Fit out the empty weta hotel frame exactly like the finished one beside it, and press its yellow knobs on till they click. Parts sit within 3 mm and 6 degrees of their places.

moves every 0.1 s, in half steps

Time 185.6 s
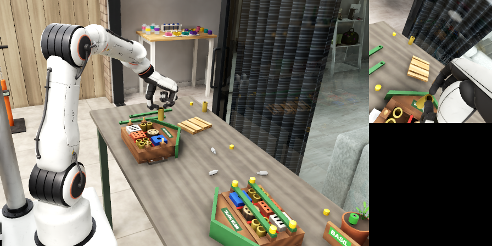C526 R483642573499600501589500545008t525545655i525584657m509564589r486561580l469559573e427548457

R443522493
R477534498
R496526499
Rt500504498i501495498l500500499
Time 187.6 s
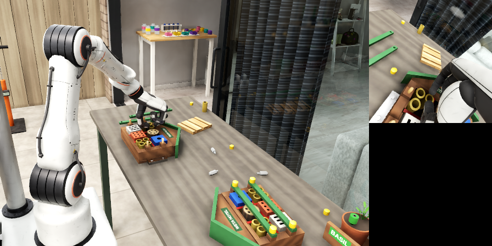C526 R473664572499600502590500544008t524545654i525584657m509563593r486560583l469558575e427550463

Rt501504498i501496498m500500499l500501500
Rt501503499i501497499r500500499l500501499
Rt500501500i500499500l500500499
Rt500499500i500501500m500500501r500500501l500499500
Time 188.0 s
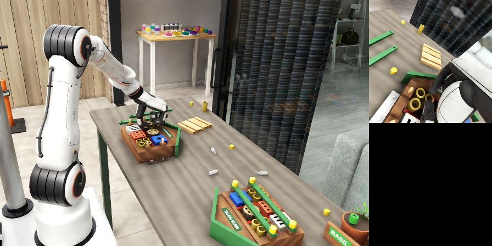C526 R473664572499600502590500544008t525545654i526584657m509563593r486560582l469558574e427550463

Rt499498500i499502500r500500501
Rt500497500i500503500
Rt500497500
Rt500499500i499504500m500499503r500499503l501500502
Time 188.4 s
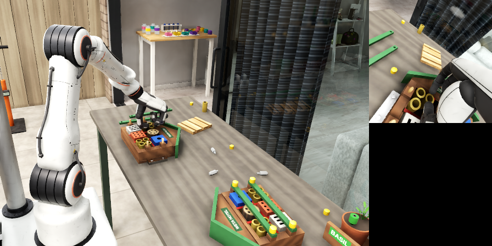C526 R473664572499600502590500544012t524542654i525587657m509563594r486560583l469557575e427550463

Rt500502500m500499507r500498506
Rm500500508r500498507l502497504
Ri500500499m500500503r500499506l501497505
Rm500500503
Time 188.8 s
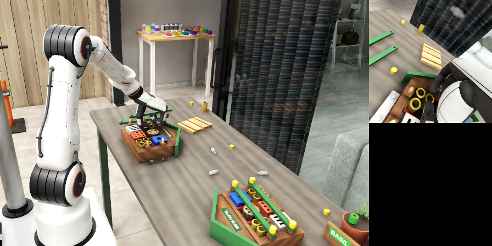C526 R473664572499600502590500544011t524544654i525590657m509562601r486557591l470555580e427550463

Rm500500503r500500503
Rl500501502
R501496498m500500503
R501484498l500501502
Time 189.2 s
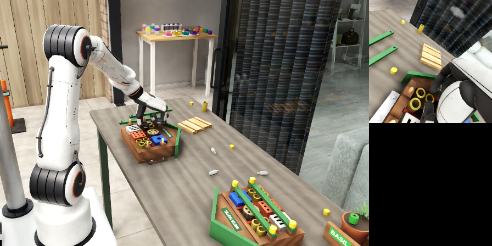C526 R473664572499600502590500544011t524544654i525590656m509562604r486557593l470555583e427550463

R500468497l500501502
R500454497
R500450497
R500456497
